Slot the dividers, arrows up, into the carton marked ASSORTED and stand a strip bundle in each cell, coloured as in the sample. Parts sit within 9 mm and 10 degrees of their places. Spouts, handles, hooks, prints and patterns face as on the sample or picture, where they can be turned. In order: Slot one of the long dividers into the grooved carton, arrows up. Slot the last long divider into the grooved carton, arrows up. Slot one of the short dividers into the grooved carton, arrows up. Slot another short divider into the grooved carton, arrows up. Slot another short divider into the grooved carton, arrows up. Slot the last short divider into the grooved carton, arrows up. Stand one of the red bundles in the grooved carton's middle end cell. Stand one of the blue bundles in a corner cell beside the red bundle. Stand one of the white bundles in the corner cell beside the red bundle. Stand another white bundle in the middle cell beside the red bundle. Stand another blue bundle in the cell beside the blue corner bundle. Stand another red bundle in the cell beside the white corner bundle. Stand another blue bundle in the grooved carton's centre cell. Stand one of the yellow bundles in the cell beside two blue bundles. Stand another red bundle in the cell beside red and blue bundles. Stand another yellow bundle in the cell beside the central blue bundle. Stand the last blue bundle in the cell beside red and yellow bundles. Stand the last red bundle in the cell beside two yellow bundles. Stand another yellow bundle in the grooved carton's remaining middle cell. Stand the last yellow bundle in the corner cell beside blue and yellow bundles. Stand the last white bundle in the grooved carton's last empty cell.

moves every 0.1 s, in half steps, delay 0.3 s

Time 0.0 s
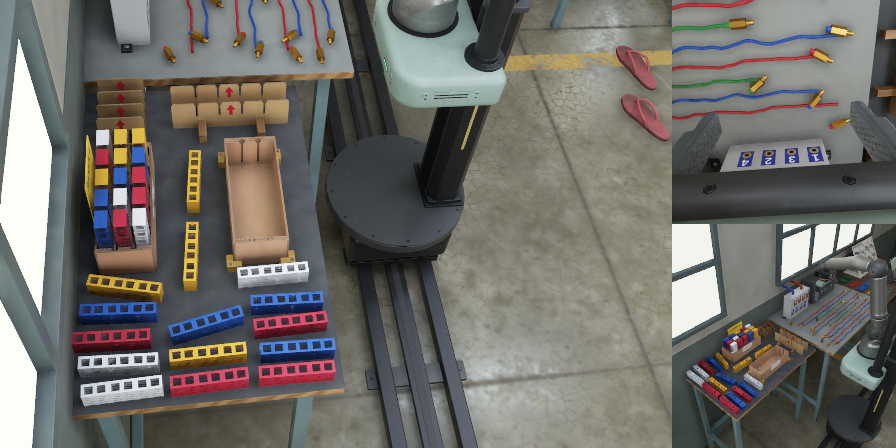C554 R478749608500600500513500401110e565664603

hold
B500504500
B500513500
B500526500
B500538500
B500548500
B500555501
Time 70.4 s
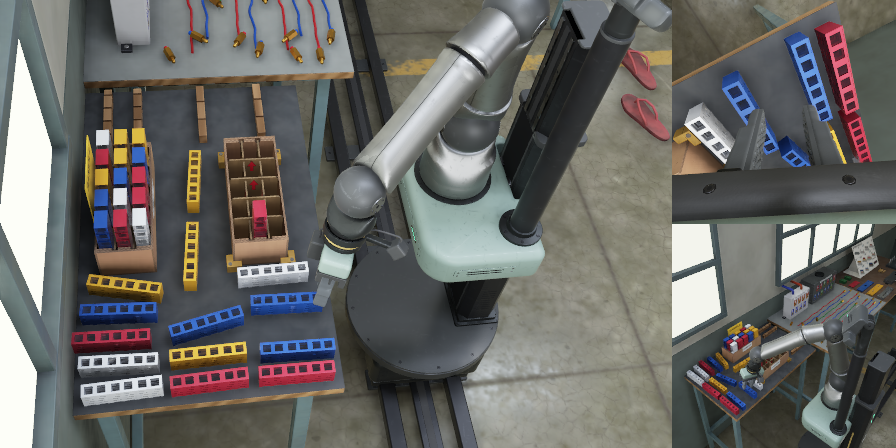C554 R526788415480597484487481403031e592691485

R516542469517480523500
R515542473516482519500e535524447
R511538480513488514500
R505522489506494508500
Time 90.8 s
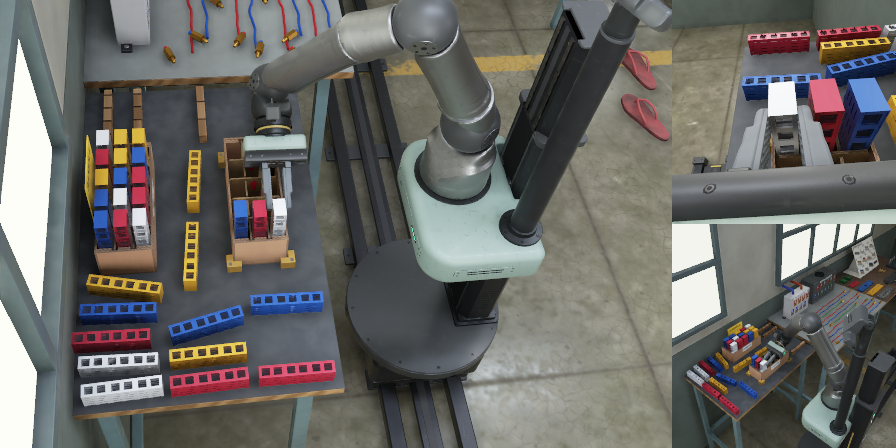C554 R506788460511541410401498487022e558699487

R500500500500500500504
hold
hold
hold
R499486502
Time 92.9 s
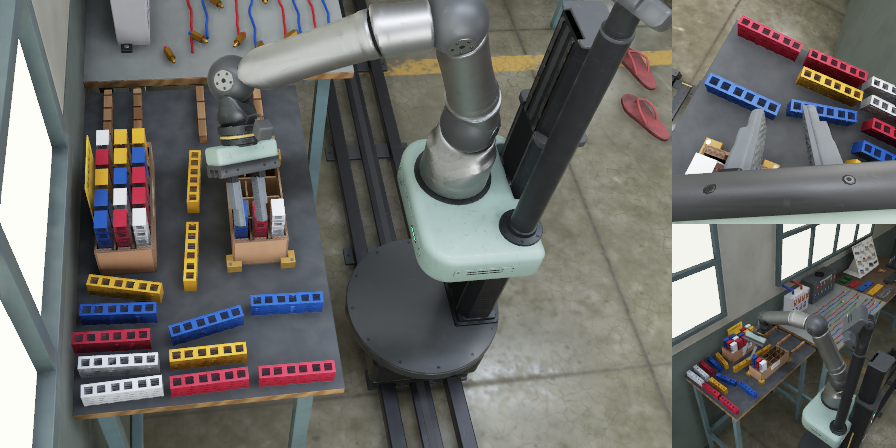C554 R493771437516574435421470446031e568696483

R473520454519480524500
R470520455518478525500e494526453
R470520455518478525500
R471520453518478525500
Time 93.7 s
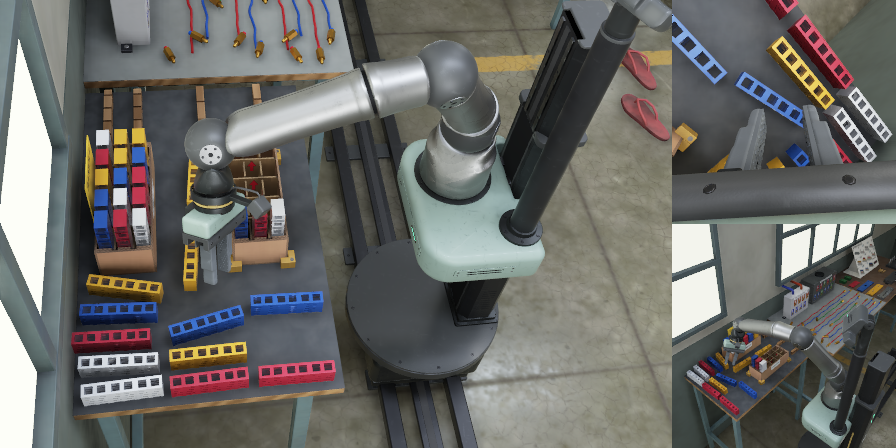C554 R480780417502593462458467416031e564707464

R469518455519478524500
R469520455518478525500
R470522455518480525500
R471526453516480525500
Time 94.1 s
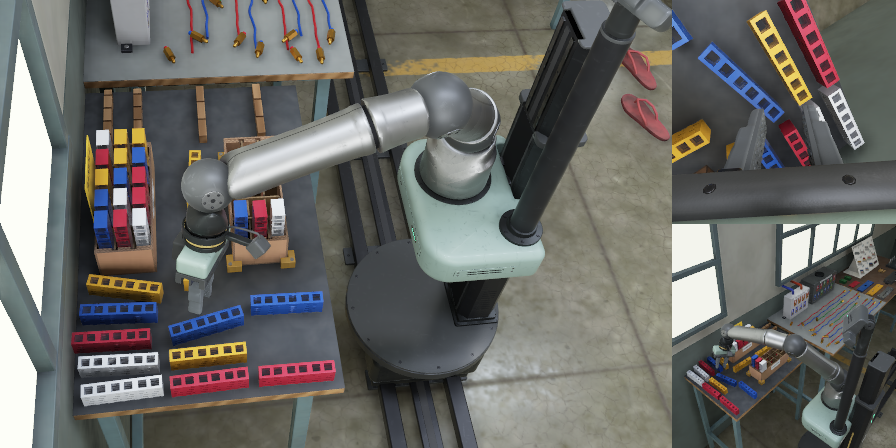C554 R473784406489596476479474406031e563715455

R469532455517478523500
R469536455519478524500
R469544453518480525500e499558456
R474546458515482522500e502554461
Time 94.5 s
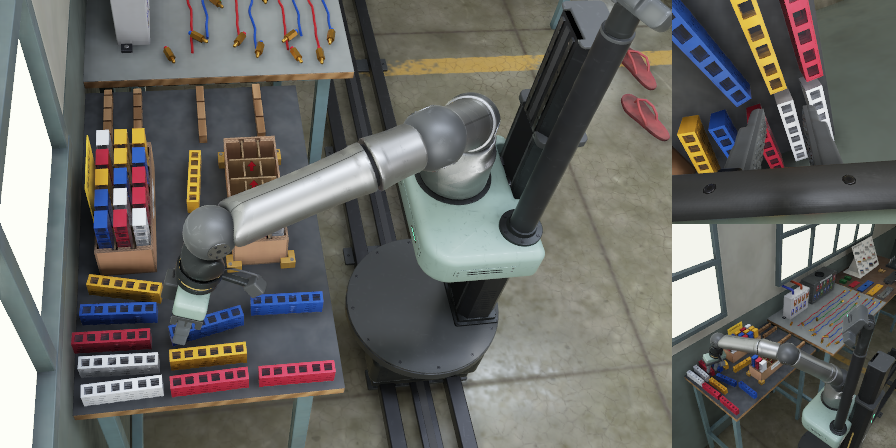C554 R467790396475596486499485401031e561725446

R478544465512484518500
R483530479507490512500
R494514490
R500502500501498502500
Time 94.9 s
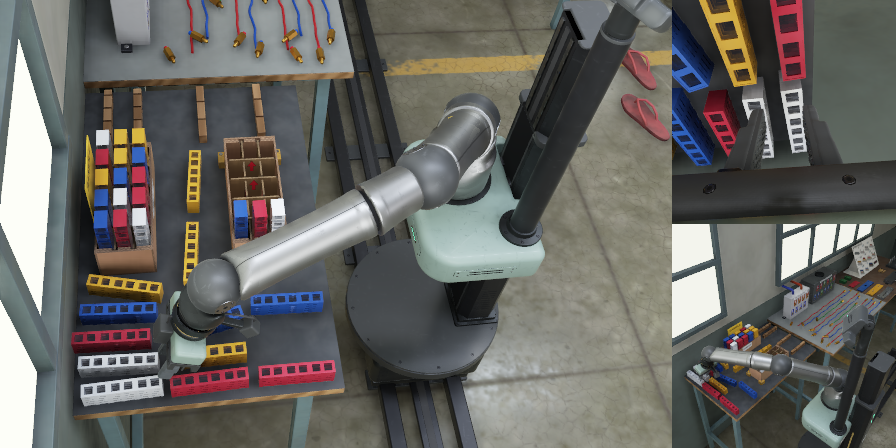C554 R461800387461592492515498401031e561736438

hold
R500500500
R492508498
R484520498
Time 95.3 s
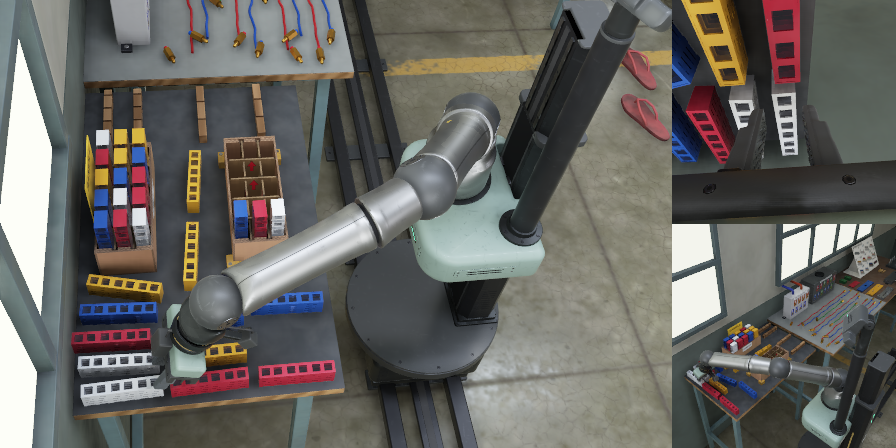C554 R460801385458591493517500401031e561738437

R484532498
R492538500
R498540499
R500534500
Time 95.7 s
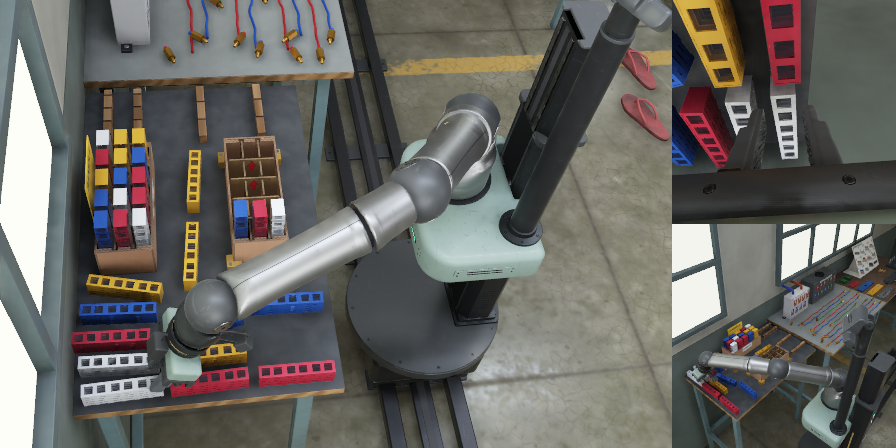C554 R458805385458591493517501401031e558741437

R500522500
R500510500
R500502500
R500500500500500500488
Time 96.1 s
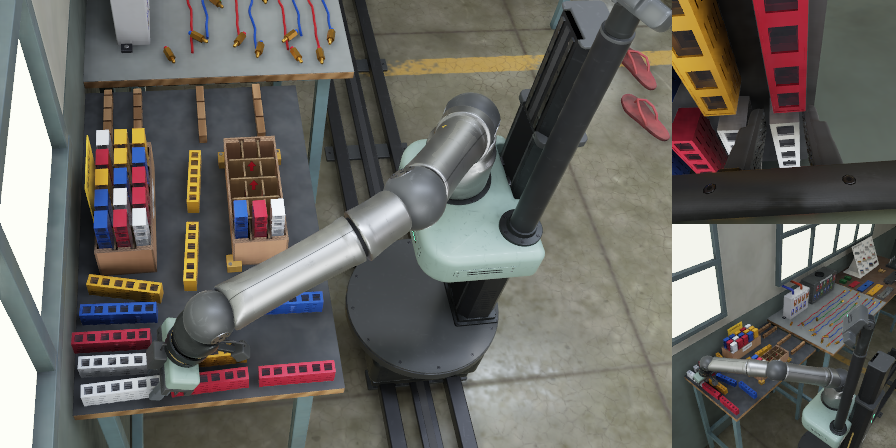C554 R457813385458591493517500401031e558743436

hold
hold
hold
hold
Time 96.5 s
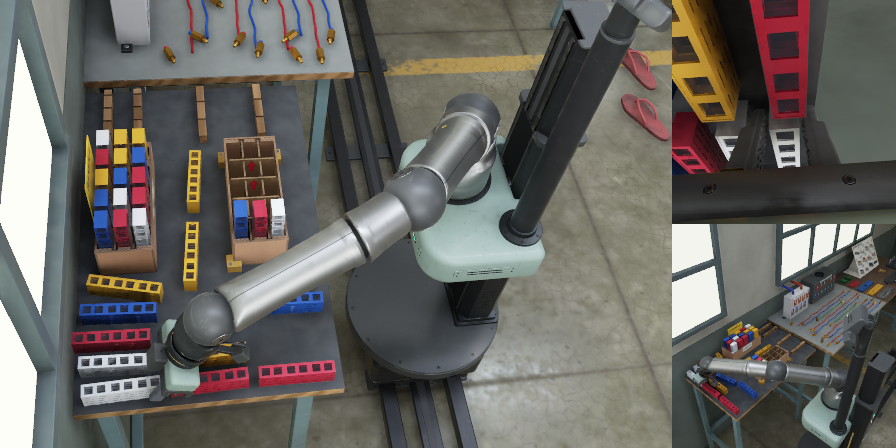C554 R457813385458591493517500401022e558744436

R500500500500500500495
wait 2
R500470500498500499500
R503440505497502497500
R512432524492510490500
R521442539488516482500
R525450548483520477500e504448532
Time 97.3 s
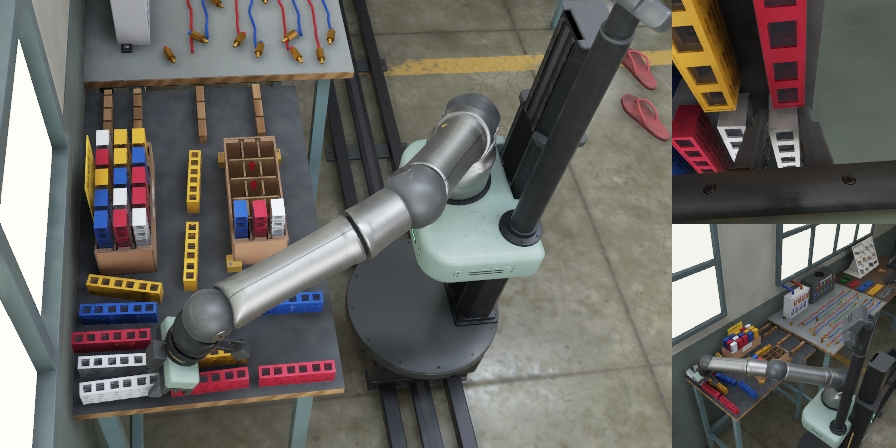C554 R458806386459591492516499401022e558740437

R526456550482522475500
R526460552482522475500
R526460550484520475500
R526462550484520475500
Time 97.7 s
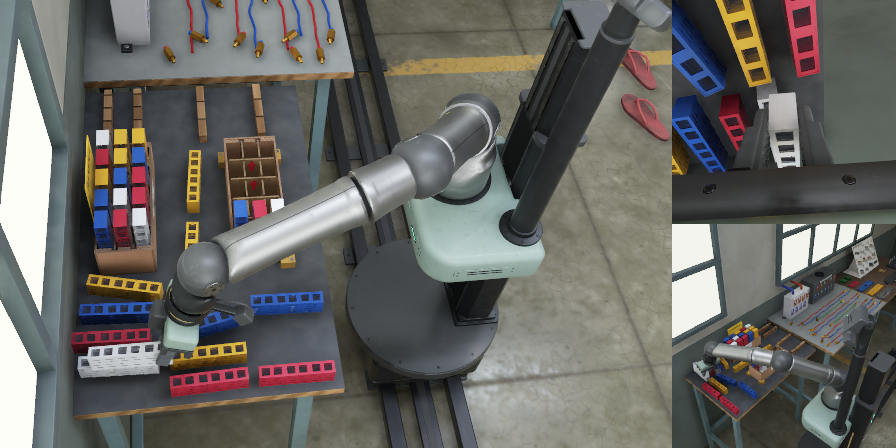C554 R463795395473595486501486401022e559729445

R526462550482522475500
R526462550481522476500
R526462550483522477500
R526462550484522475500
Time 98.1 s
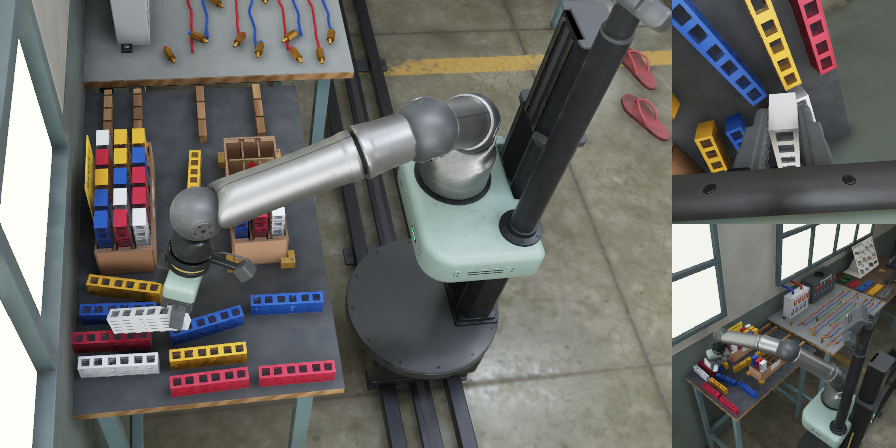C554 R468786407488596476481474405022e559718454

R524462550482520475500
R524460550482520475500e504470538
R524460550482522475500e507472537
R525462548484522475500
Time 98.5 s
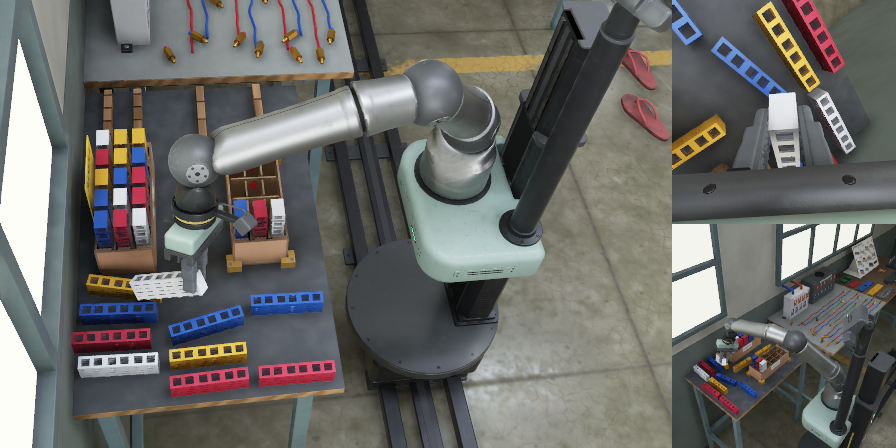C554 R474778418501593464460467414022e560710464

R524460550483520477500
R524460550481520476500
R524460550482522475500
R522460549482522475500
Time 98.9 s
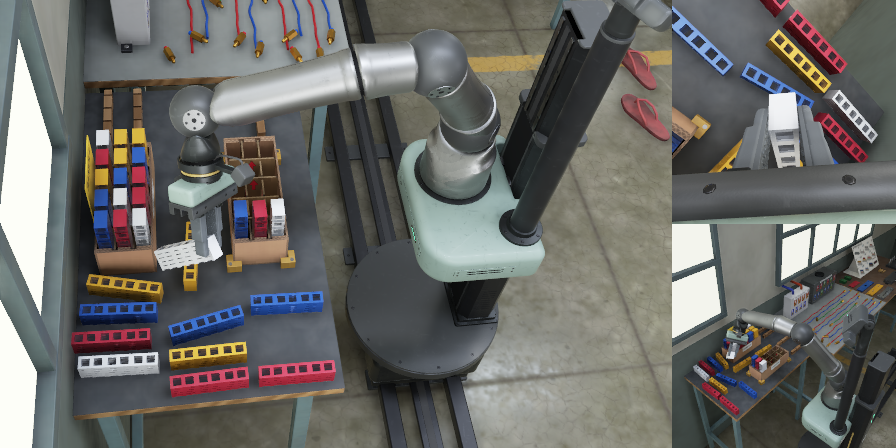C554 R480769429510587451440466427022e561703473

R522460549483520477500
R522462549483520477500
R522462549482522475500
R522466549482522475500
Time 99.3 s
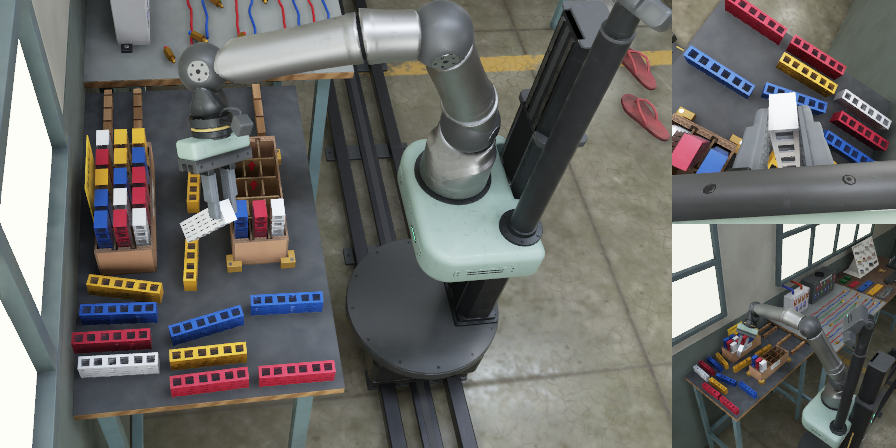C554 R485760440516576437423470443022e564698483

R522470549481520476500
R520480549483520477500
R520490551484520475500e509492521
R520500551482522475500e508494519
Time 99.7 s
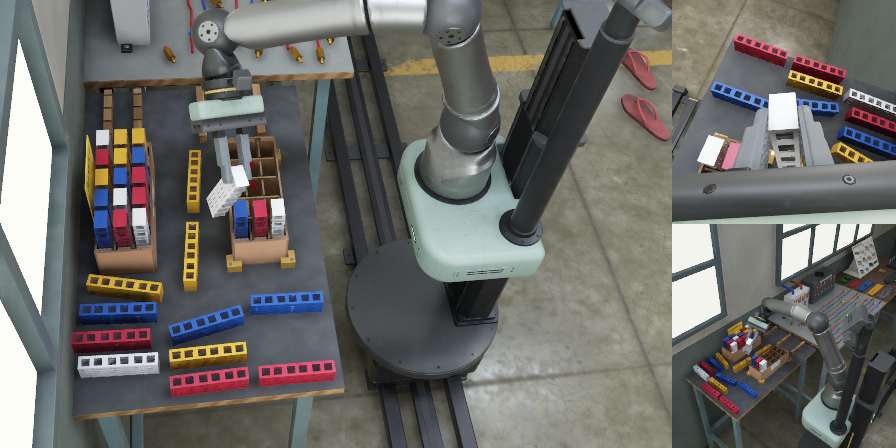C554 R490752451518563424410479461022e567694492

R518506548481522476500
R517508546485518479500
R515506539488514482500
R508504523492510490500
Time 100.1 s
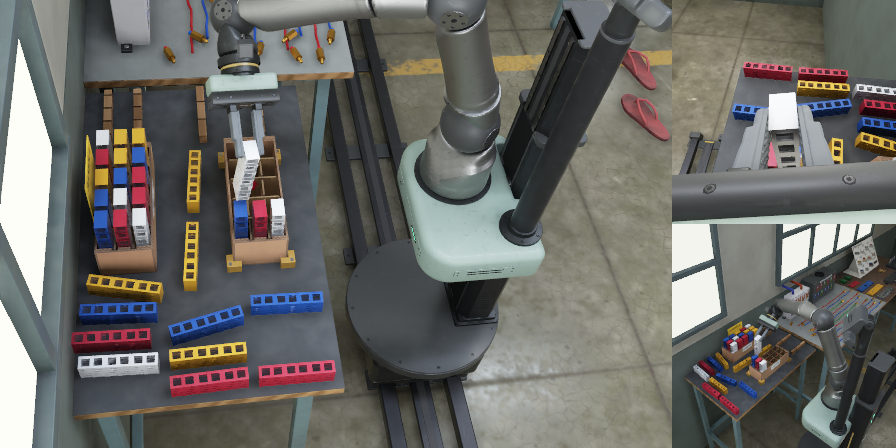C554 R494752462515549414403492479022e569692497

hold
hold
hold
R500528500
